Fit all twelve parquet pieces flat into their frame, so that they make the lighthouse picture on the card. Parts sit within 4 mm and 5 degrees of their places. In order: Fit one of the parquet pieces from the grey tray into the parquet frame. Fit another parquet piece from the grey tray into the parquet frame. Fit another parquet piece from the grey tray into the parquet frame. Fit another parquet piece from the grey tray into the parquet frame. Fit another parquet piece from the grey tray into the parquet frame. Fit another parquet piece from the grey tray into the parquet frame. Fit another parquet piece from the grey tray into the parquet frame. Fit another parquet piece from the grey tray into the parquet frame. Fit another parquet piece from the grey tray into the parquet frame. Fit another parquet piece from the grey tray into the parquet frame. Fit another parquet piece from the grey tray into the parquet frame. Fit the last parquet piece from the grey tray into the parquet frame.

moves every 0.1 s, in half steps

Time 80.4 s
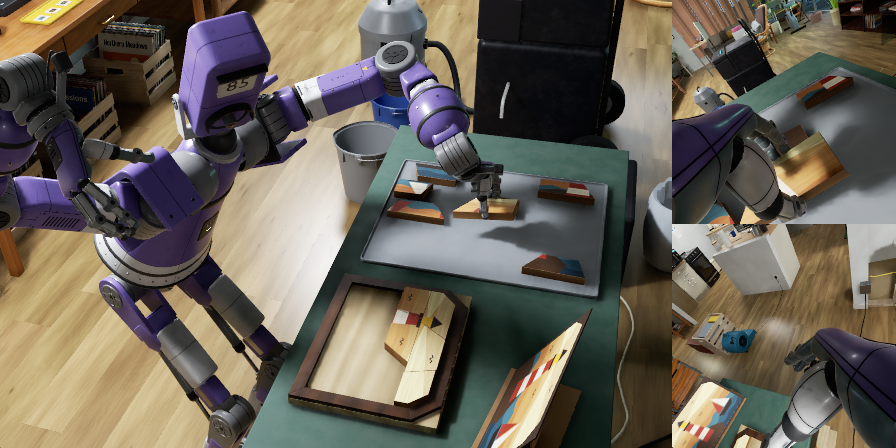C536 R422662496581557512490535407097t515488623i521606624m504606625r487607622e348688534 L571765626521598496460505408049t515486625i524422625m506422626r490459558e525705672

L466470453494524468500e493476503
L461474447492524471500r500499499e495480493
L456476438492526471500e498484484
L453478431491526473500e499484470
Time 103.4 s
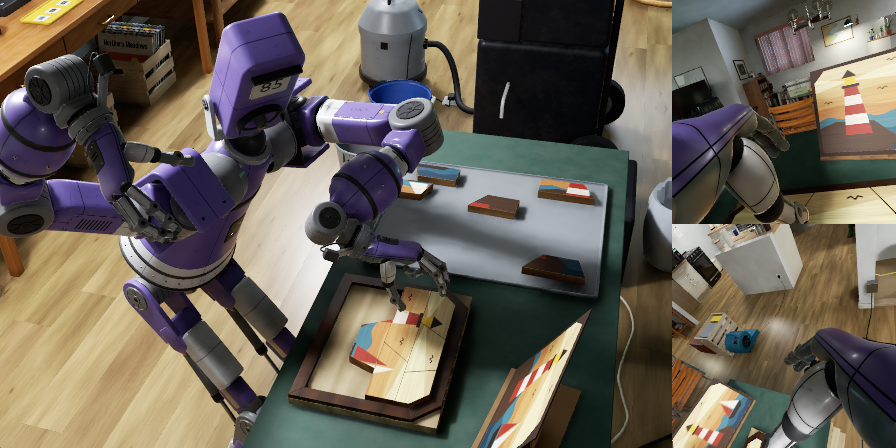C536 R437662493581557512489535407097t515488623i521606624m504606625r487607622e363688531 L529757544541585466409540492065t515493624i524413626m506413625r490460566e530710614

L587482560477476490500e532484563
L588484564481476490500
L588488568483476490500
L583490568485478491500e527502567
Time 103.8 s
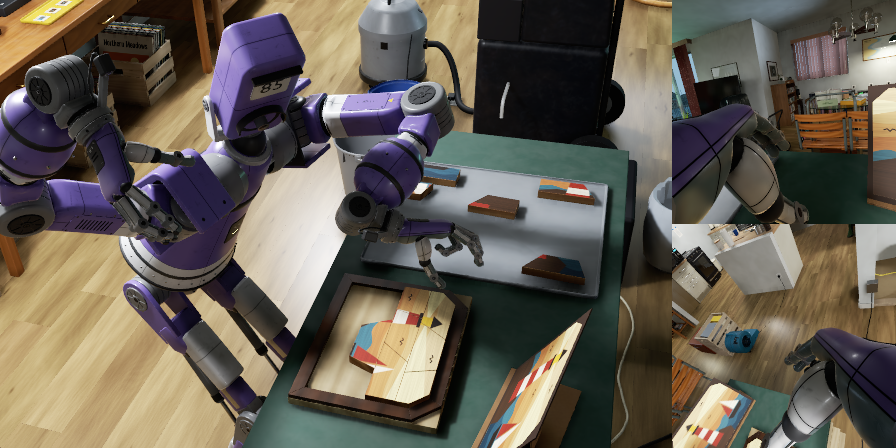C536 R437662493581557512489535407097t515488623i521606624m504606625r487607622e363688531 L548753557552576462415544471065t515493624i524413626m506413625r490460566e537708628

L582494570488478492500e522502566
L583494572491478493500e519500568
L584496574493478494500e516506567
L581496573495478493500e513504564
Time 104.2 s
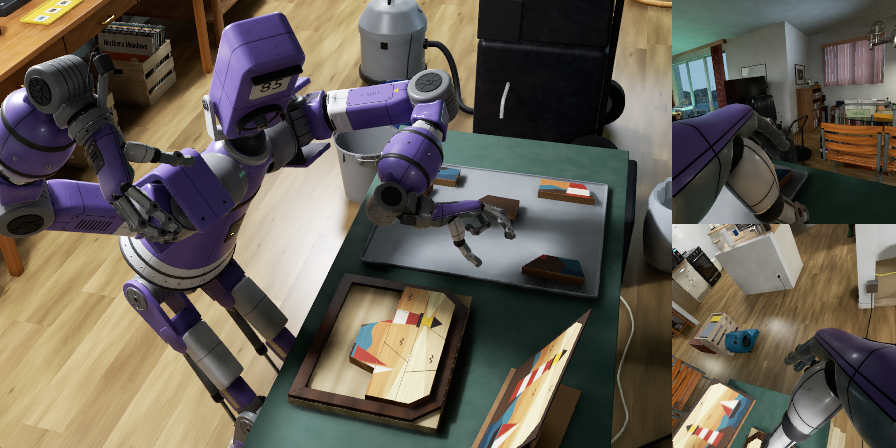C536 R437662493581557512489535407097t515488623i521606624m504606625r487607622e363688531 L566752573561571466423545455065t515493624i524413626m506413625r490460566e541709643

L577498574497478497500e508502563
L576500575497478499500e506504562
L576500577498478501500e505512567
L576500577499480503500
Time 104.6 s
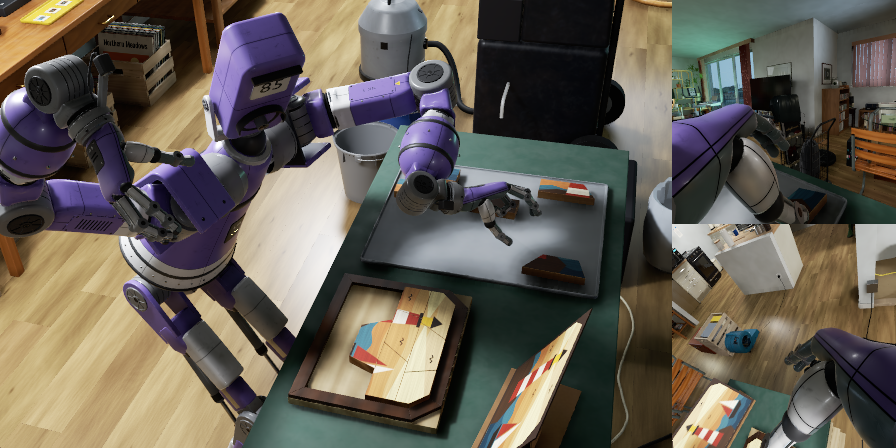C536 R437662493581557512489535407097t515488623i521606624m504606625r487607622e363688531 L582752589566571475431545443065t515493624i524413626m506413625r490460566e543710656

L578504581500478504500
L576504581500478506500e496506555
L572506581502480510500e494504550
L572506583501478513500e493500546
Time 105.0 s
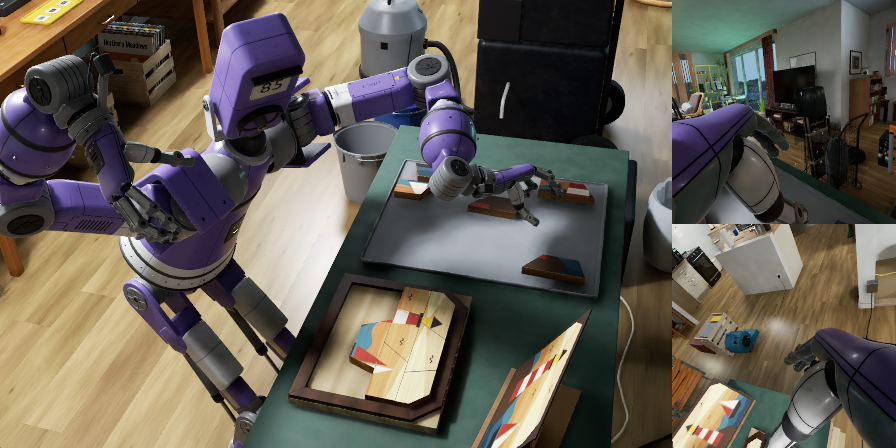C536 R437662493581557512489535407097t515488623i521606624m504606625r487607622e363688531 L598753607565575485438541434065t515493624i524413626m506413625r490460566e542712668

L572508587500478515500
L569508586500478517500
L567512587500478522500
L566516588501478523500e495500519
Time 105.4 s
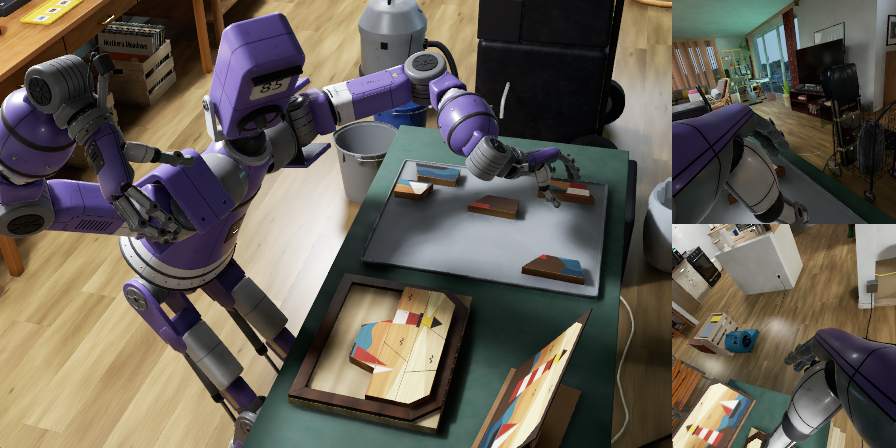C536 R437662493581557512489535407097t515488623i521606624m504606625r487607622e363688531 L612756625555583495444533424065t515493624i524413626m506413625r490460566e541714676

L562518589500478526500
L555518588499476529500
L546522581497476531500
L538522573497478531500
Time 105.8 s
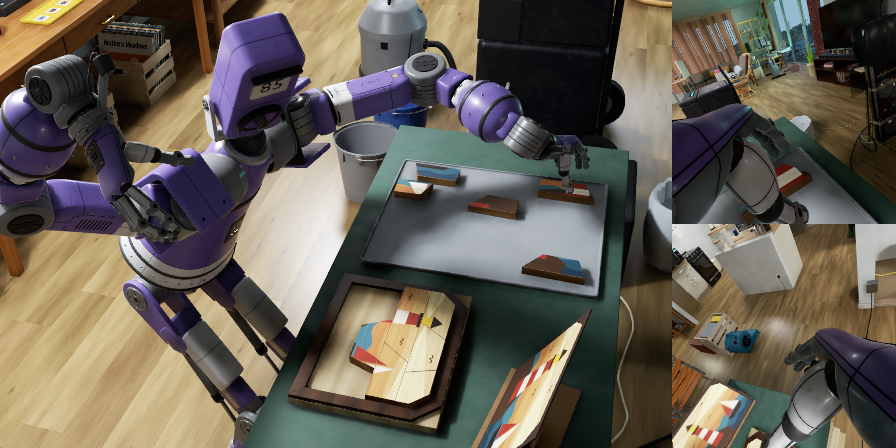C536 R437662493581557512489535407097t515488623i521606624m504606625r487607622e363688531 L622760643536593502452520415065t515493624i524413626m506413625r490460566e541715676

L528526570496480532500
L519528563496482532500
L508532557497480531500
L499534550497480529500
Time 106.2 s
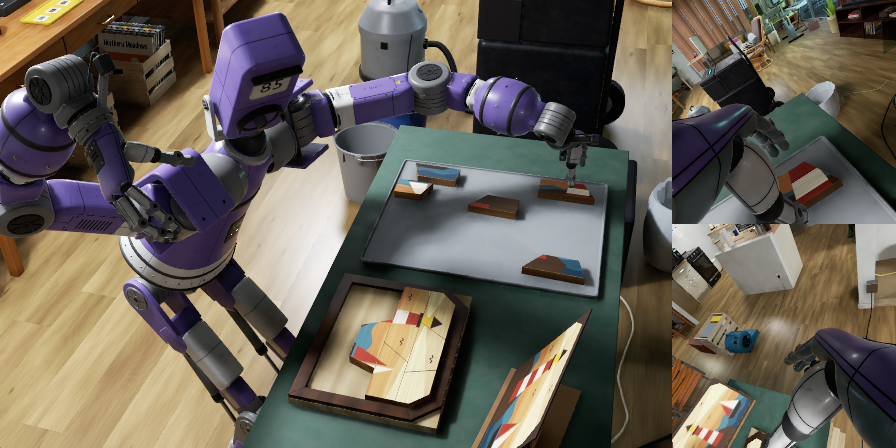C536 R437662493581557512489535407097t515488623i521606624m504606625r487607622e363688531 L624767656513599502462507408065t515493624i524413626m506413625r490460566e542718671

L488534539497482525500
L484526526497488519500
L489516515500494511500
hold
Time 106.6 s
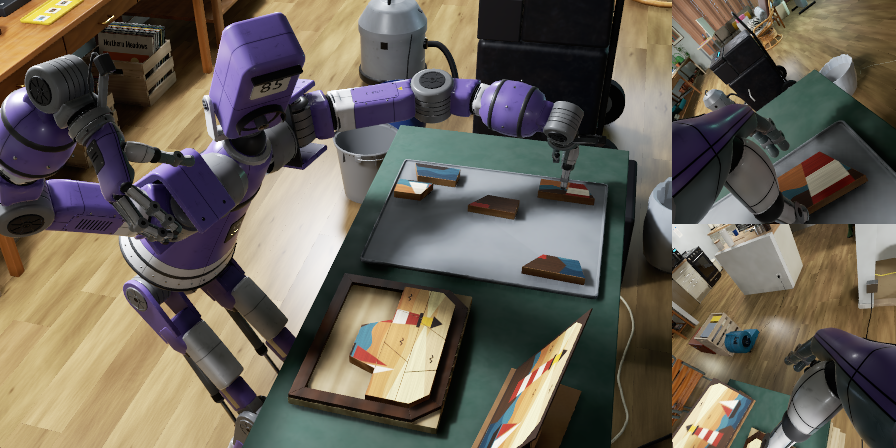C536 R437662493581557512489535407097t515488623i521606624m504606625r487607622e363688531 L621772661501600501468501405065t515493624i524413626m506413625r490460566e543720667

hold
hold
L499516498e503500497
L500530496t500497500i500501500m500503500
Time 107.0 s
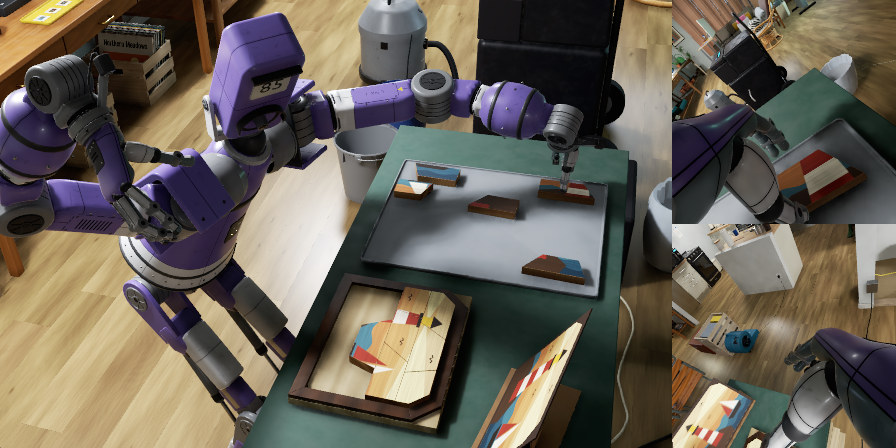C536 R437662493581557512489535407097t515488623i521606624m504606625r487607622e363688531 L621774661501600502468502405065t515493624i524413626m506413625r490460566e543721667

L501536497t500495500i500504500m500505500
L502536499m500505500
L500526500t500496500i500504500m500505500
L500516500t500496500i500504500m500505500
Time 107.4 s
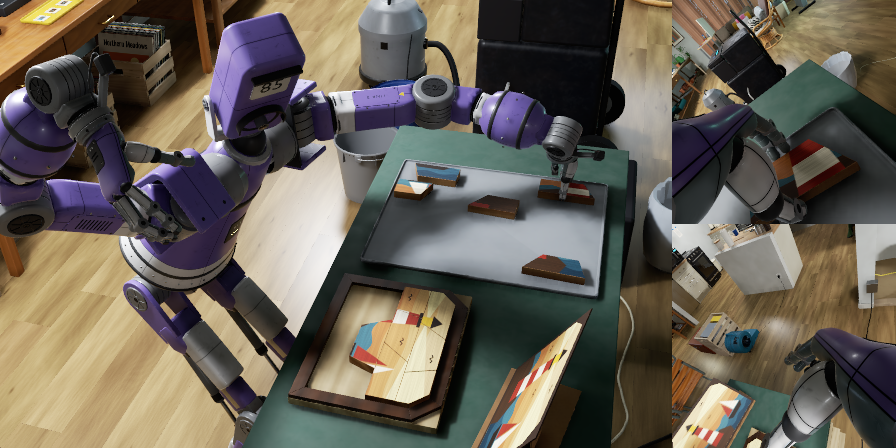C536 R437662493581557512489535407097t515488623i521606624m504606625r487607622e363688531 L622780661501600502468502405055t515488624i524418626m506419625r490460566e544724666

L500506500t500496500i500505500m500505500
Lt500501500i500505500m500499500
Li500505500m500499500
Lt500495500i500502500m500503500
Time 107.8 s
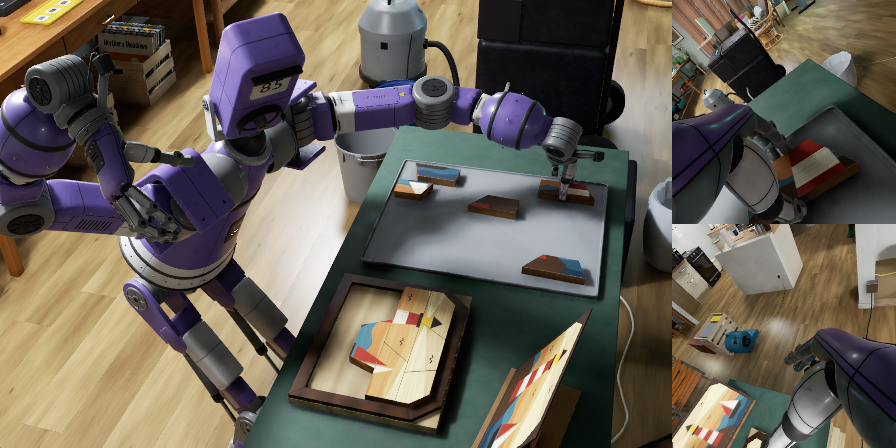C536 R437662493581557512489535407097t515488623i521606624m504606625r487607622e363688531 L622781661501600502468502405053t515489624i524422626m506420625r490460566e544724666

Lt501485498i500504499m500508498r500500498
L500494500t502477496i499508498m500511497r500500497
L500484500t502477496i499510498r500500497
L500466500t501477496i499512498m500512497r500500497
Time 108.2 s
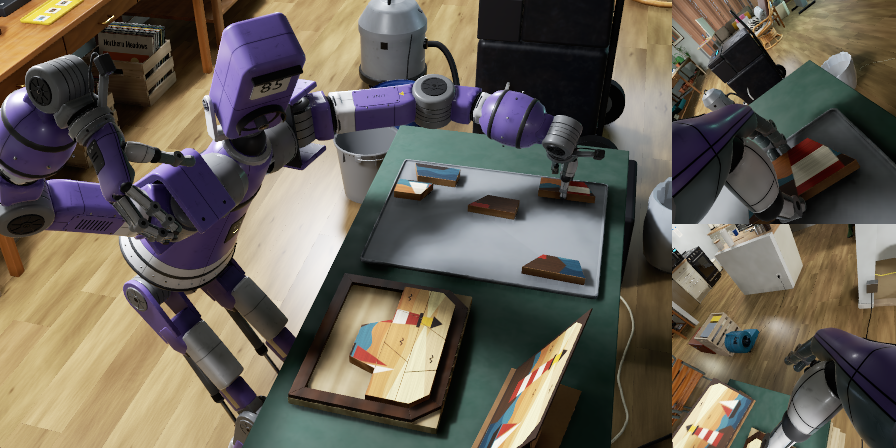C536 R437662493581557512489535407097t515488623i521606624m504606625r487607622e363688531 L622779661501600502468502405049t515486624i524422625m507422625r490460563e544723666

L498452501t501478496r500500497
L494448496502508488500r500500497
L488454492502518478500r500499497
L479460485503524471500e474472586
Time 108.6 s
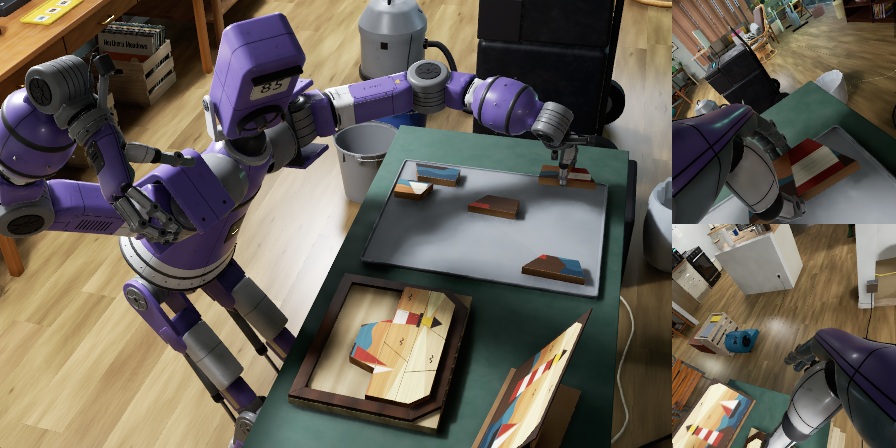C536 R437662493581557512489535407097t515488623i521606624m504606625r487607622e363688531 L620769660512599502461507408049t515486624i524422625m507422625r490459559e542718674

L473466476503524471500r500499497
L466470469503524471500
L462472464503522471500
L458474459504524473500r500499499
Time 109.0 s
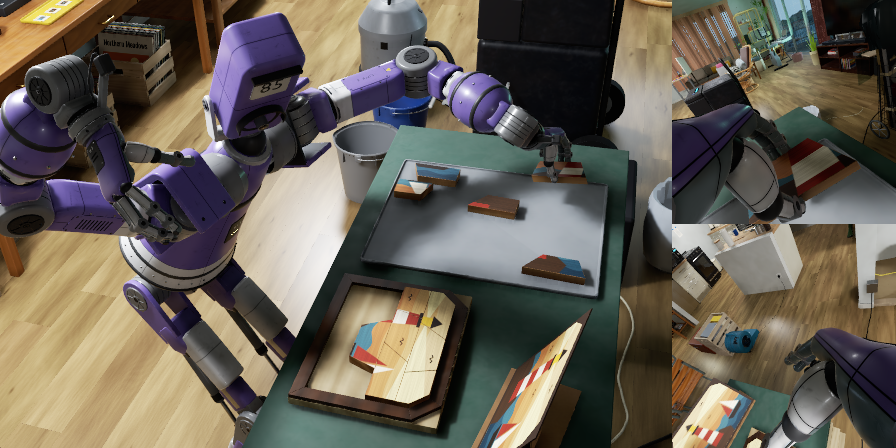C536 R437662493581557512489535407097t515488623i521606624m504606625r487607622e363688531 L614762653534594501449520417049t515486624i524422625m507422625r490458556e537716688

L454476456505526474500
L449478449505526474500
L445480444505526474500e489496520
L442484441505528476500e494498511
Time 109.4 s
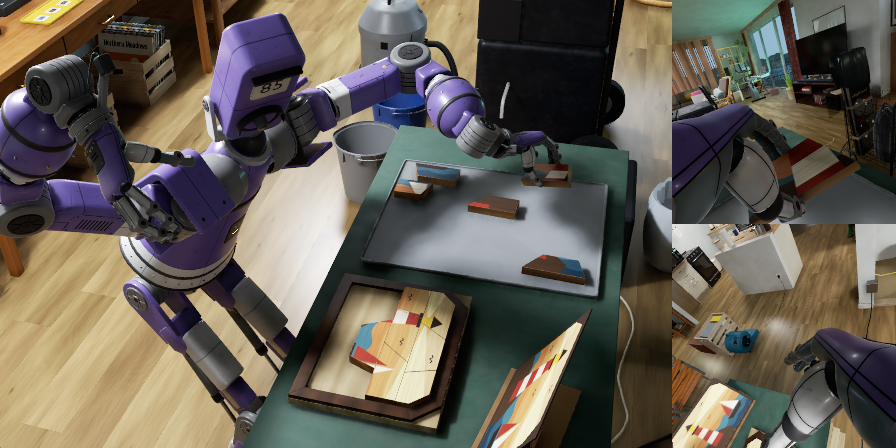C536 R437662493581557512489535407097t515488623i521606624m504606625r487607622e363688531 L604757642551586497439534428049t515486624i524422625m507422625r490458556e534716694

L438484437505530476500e497496503
L430486429506532478500
L427488426506532483500
L425490422506532487500
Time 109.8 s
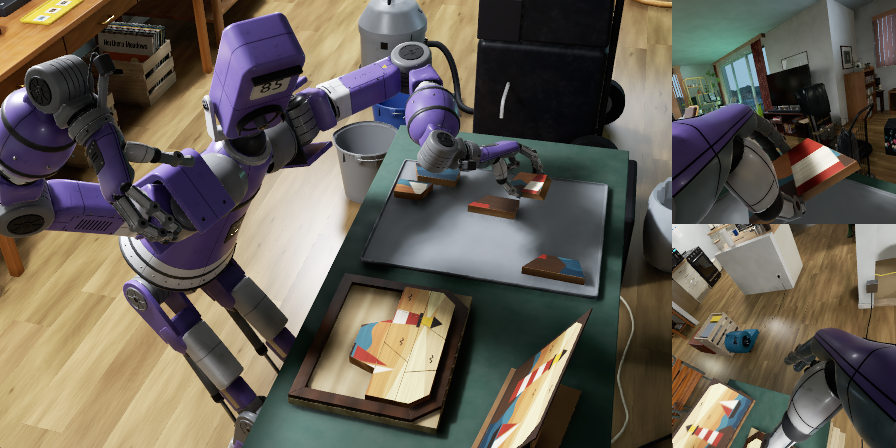C536 R437662493581557512489535407097t515488623i521606624m504606625r487607622e363688531 L589753627562577487430547446049t515486624i524422625m507422625r490458556e534716693

L427492421505532491500e514492471
L427494421506532493500e515484464
L427496420507534497500e516480459
L424500419509534501500e517482452
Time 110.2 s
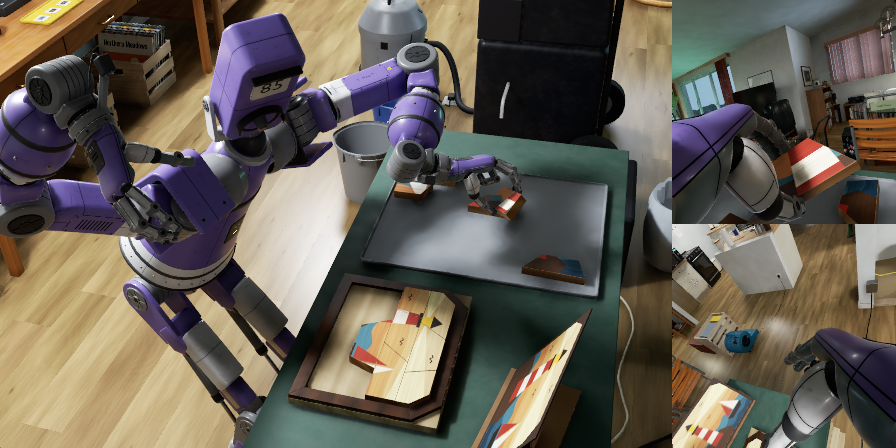C536 R437662493581557512489535407097t515488623i521606624m504606625r487607622e363688531 L574752610561576476422552466049t515486624i524422625m507422625r490458556e537713686

L427500420509534505500e516484448
L430504423511534511500e512480450
L430506423513536512500e510478451
L434508427517534515500e508480449
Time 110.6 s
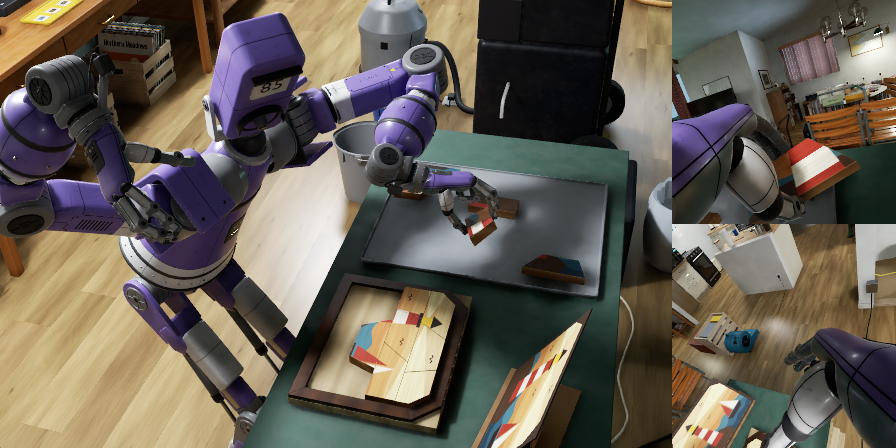C536 R437662493581557512489535407097t515488623i521606624m504606625r487607622e363688531 L558754593548582469413548491049t515486624i524422625m507422625r490458556e540709675

L441508433517530515500e507480454
L447512437518528517500e505484455
L453514441518528519500e502486456
L457516446521528520500e500484461
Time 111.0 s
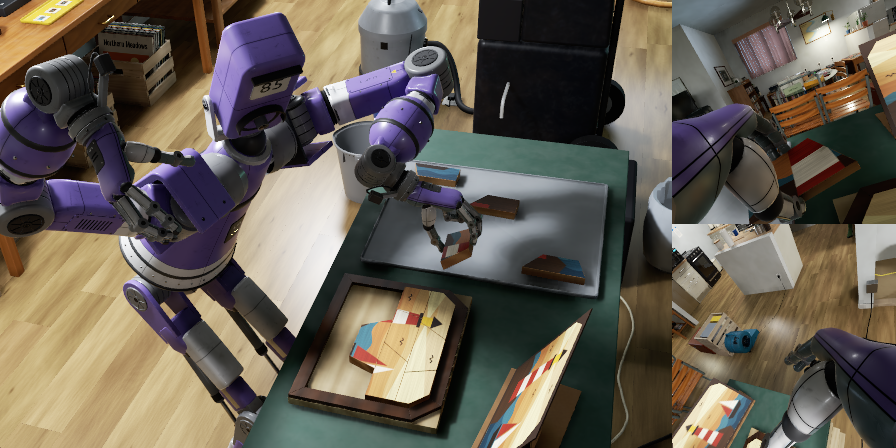C536 R437662493581557512489535407097t515488623i521606624m504606625r487607622e363688531 L547757580532591473408536515049t515486624i524422625m507422625r490458556e541706664

L461516451523528519500e498486464
L465520456523526519500e499490466
L469522461523524519500
L476528467523524519500
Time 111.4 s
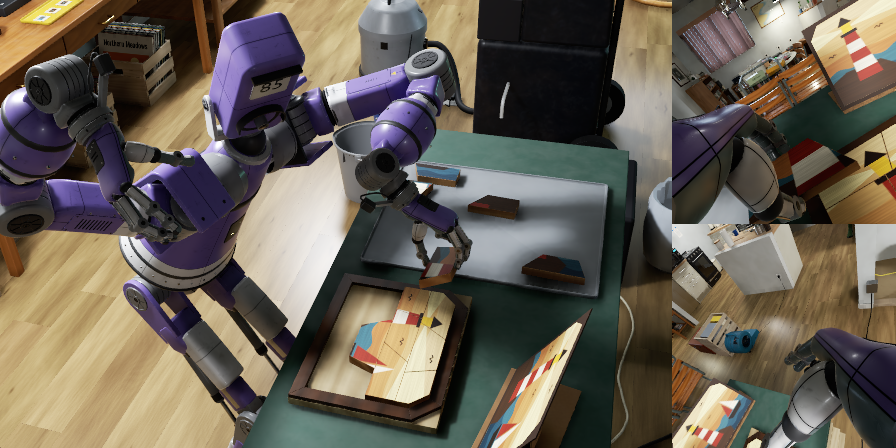C536 R437662493581557512489535407097t515488623i521606624m504606625r487607622e363688531 L539762572515598485409520537049t515486624i524422625m507422625r490458556e541704656

L480530471525524518500
L487534479522522517500
L492534486519520514500
L498522494510512509500
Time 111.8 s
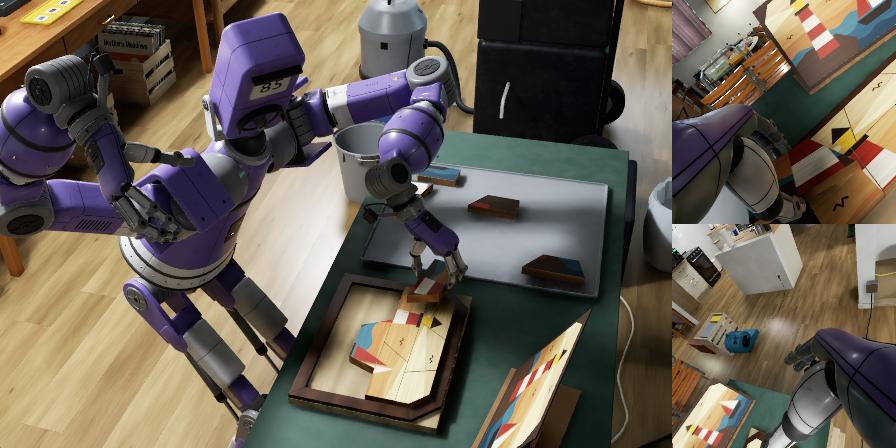C536 R437662493581557512489535407097t515488623i521606624m504606625r487607622e363688531 L536769568502600498415503552049t515486624i524422625m507422625r490458556e541705652

L499506498
hold
Lt502477496i499511499m499512497r500499500
L500500500
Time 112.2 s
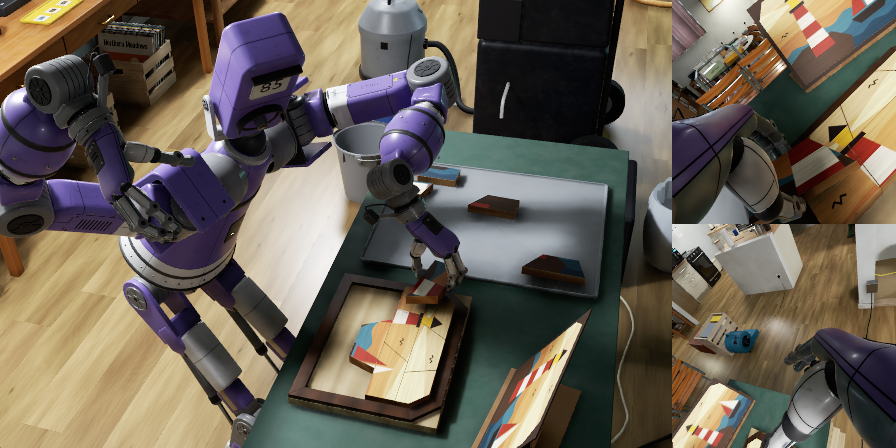C536 R437662493581557512489535407097t515488623i521606624m504606625r487607622e363688531 L536769568502600499415502552049t515486624i524422625m507422625r490457556e541706651

B499497502
B496492506
B493486511
B491480515
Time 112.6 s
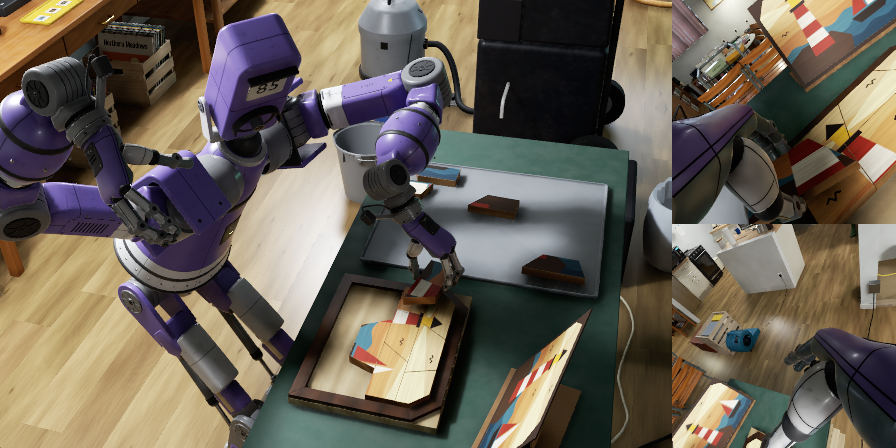C536 R437662491581557514491535407097t515488623i521606624m504606625r487607622e361688528 L534769568502600499414502551049t515486624i524422625m506422625r490457556e538706652

B489475519
B487471521
B485467524
B484464527
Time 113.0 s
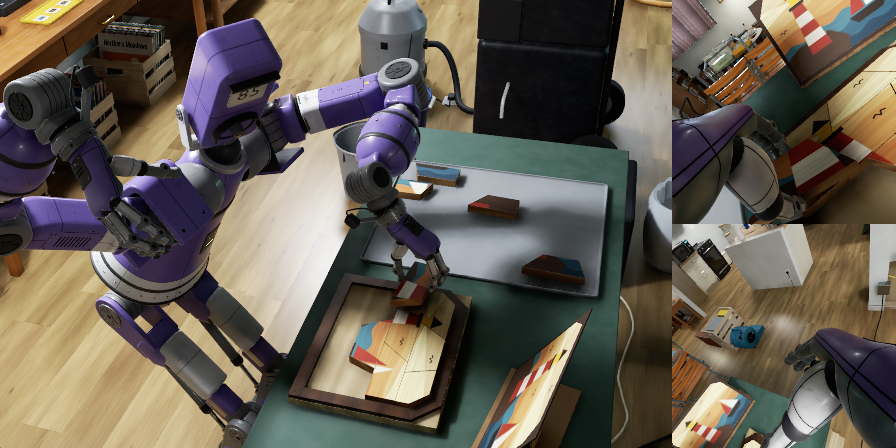C536 R434662484580557519497535406097t515488623i521606624m504606625r487607622e357688517 L526769568502600499411502545049t515486624i524422625m506422625r490457556e526706651

B484463528
B484462528
B484463527
B484465526
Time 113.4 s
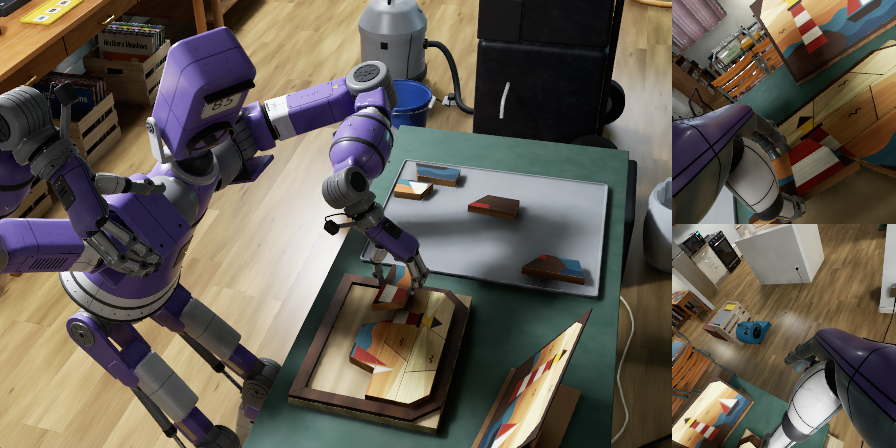C536 R431662475578557526505535406097t515488623i521606624m504606625r487607622e352688502 L516769566502600499407502537049t515486624i524422625m506422625r490457556e510706649

B485466526
B487469523
B488474520
B490478517
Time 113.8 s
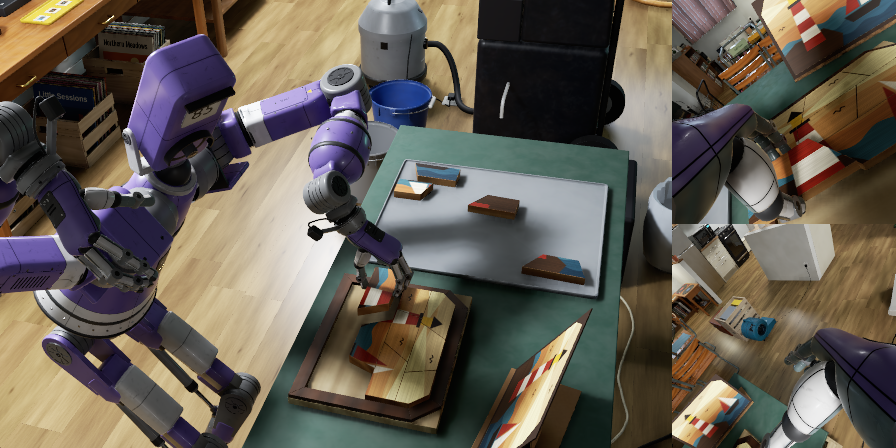C536 R430662468576557531511535407097t515488623i521606624m504606625r487607622e349688489 L509769564502600499405502531049t515486624i524422625m506422625r490457556e496706647

B493484512
B495489507
B498495503
hold
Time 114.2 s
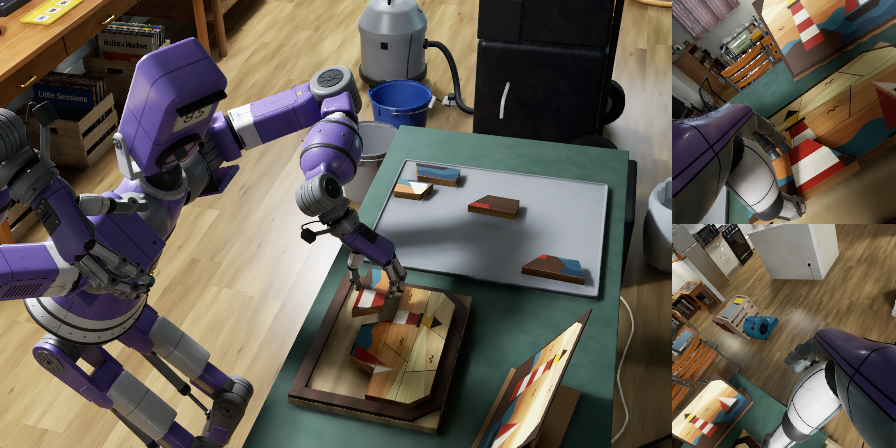C536 R429662466575557532513535407097t515488623i521606624m504606625r487607622e348688484 L506769563502600499404502529049t515486624i524422625m506422625r490457556e491706646

hold
hold
hold
hold
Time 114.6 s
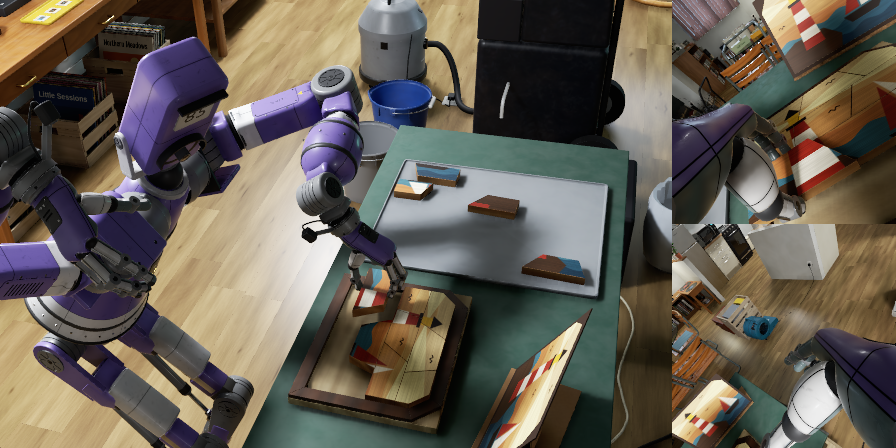C536 R429662466575557532513535407097t515488623i521606624m504606625r487607622e348688484 L507769564502600499404502530049t515486624i524422625m506422625r490457556e491706646

hold
hold
L500518500500502500500
L497536499
L497542499497502499500
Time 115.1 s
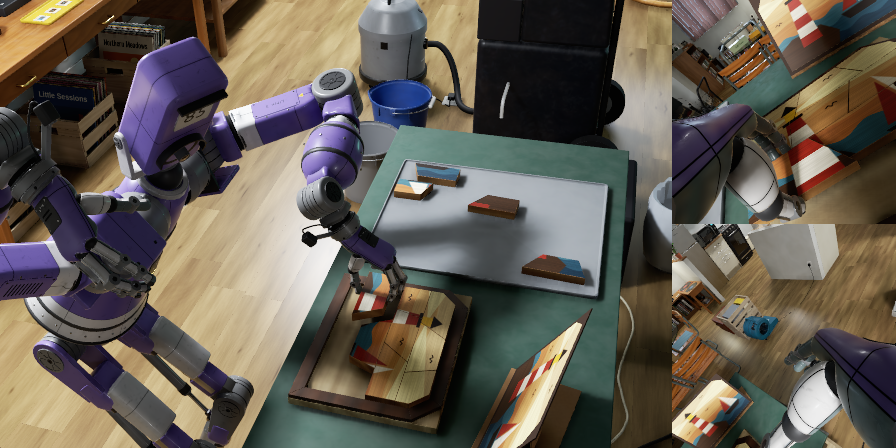C536 R429662466575557532513535407097t515488623i521606624m504606625r487607622e348688484 L506773564502600499405502530049t515486624i524422625m506422625r490457556e492708645

L500532500
L501520504
L500514504t501483497i499508499m500509498
Lt500494500i500503500m500503500
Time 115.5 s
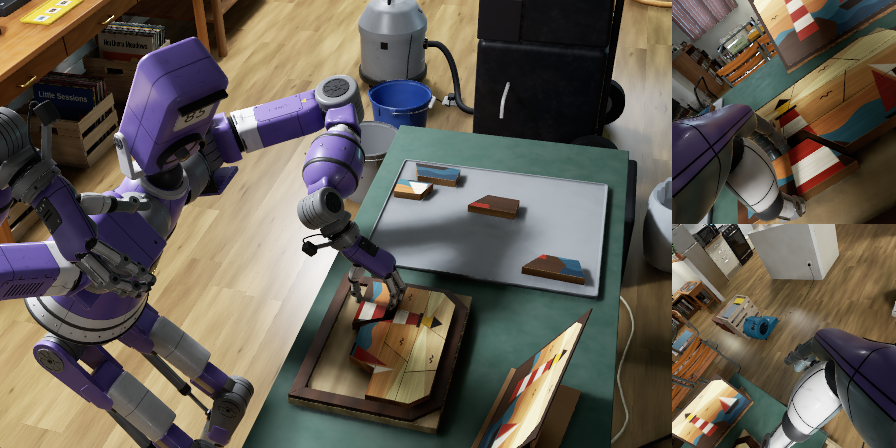C536 R429662466575557532513535407097t515488623i521606624m504606625r487607622e348688484 L507778564503600498405503531049t515486624i524422625m506422625r490457556e492712646

L501502502t500501500i500499500m500499500
Lt500501500i500499500m500499500
Lt500501500i500498500m500498500
Lt500502500i500498500m500497500
Lt500504500i500496500m500495500
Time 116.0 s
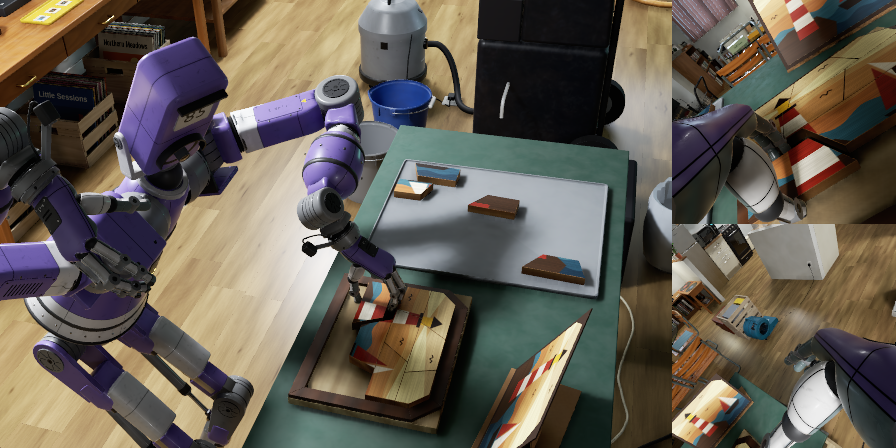C536 R429662466575557532513535407097t515488623i521606624m504606625r487607622e348688484 L506778564503600498405503531055t515489624i524419626m507420625r490457556e492712646

Li500497500
Lt500502500m500494500
Lm499494500
Lm499494500
L500498500498500490500m499494501
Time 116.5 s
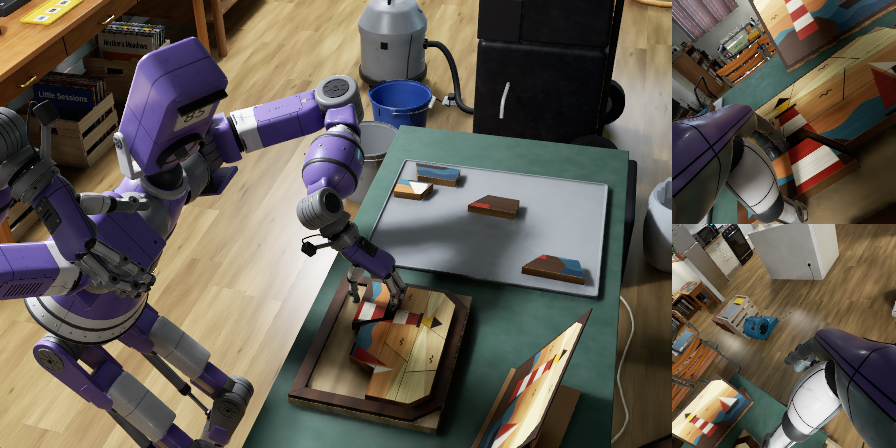C536 R429662466575557532513535407097t515488623i521606624m504606625r487607622e348688484 L506778564503600498405504531059t515492624i524416626m506418624r490457556e492712646

L498494501494500479500t500499500m500493501e500496500
L496492501491500471500
L498492501490500470500m500499500
L509496496494500479500
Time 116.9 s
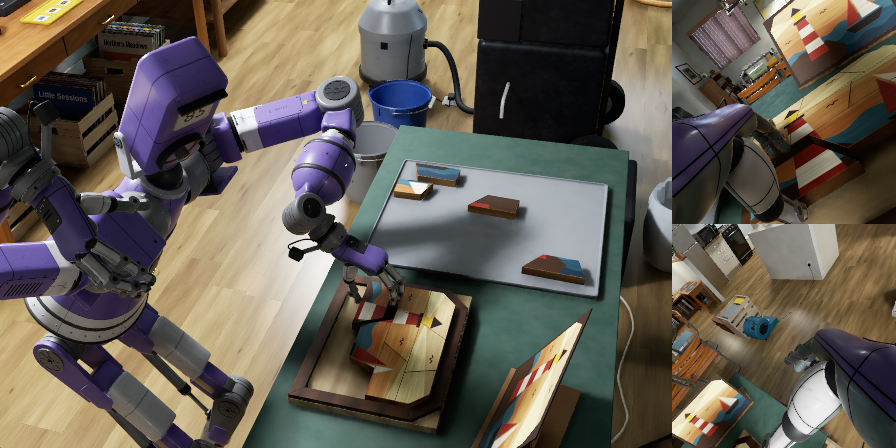C536 R429662466575557532513535407097t515488623i521606624m504606625r487607622e348688484 L507776564523597492408525530062t515491624i524416626m506413625r490457556e492712646

L521498494m500503500r500502504
L523500493
L521500494
L511500496m500501500
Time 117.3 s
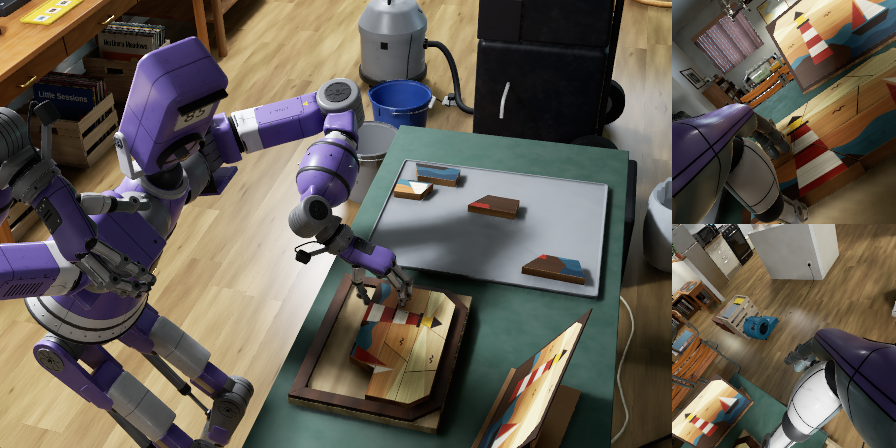C536 R429662466575557532513535407097t515488623i521606624m504606625r487607622e348688484 L511776563524597492408526530060t515492624i524416626m506415625r490459560e493713645

L506500498
Lt500499500
L502500499
hold
Lt500498500
hold
L498494501t500497500e498490501
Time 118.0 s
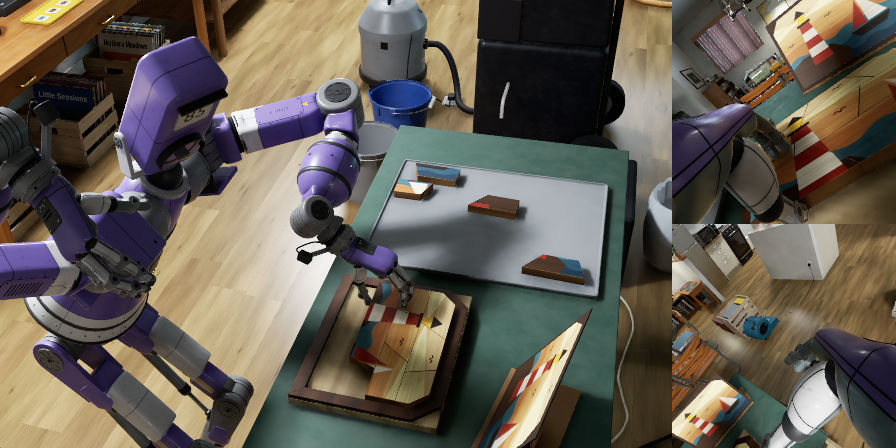C536 R429662466575557532513535407097t515488623i521606624m504606625r487607622e348688484 L512776563524597491408526530061t515492624i524416626m506416625r490459560e493713645

L496484500499500498500t500501500i500496500m500497500r500500502e497484499
L492470501r500501504e495478504
L496458501r500501504
L517458506499508498500r500501504
